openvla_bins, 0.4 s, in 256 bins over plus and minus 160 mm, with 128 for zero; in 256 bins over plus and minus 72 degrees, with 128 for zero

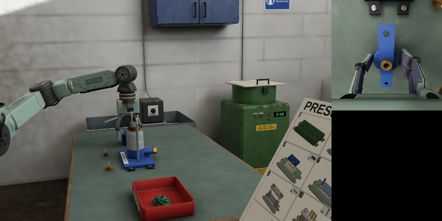R -146 101 1333, 3 98 18, -97 7 -22, 67. Base. Camera 370, -3 -98 -18

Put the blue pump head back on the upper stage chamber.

128 128 128 128 128 128 37 128 128 128
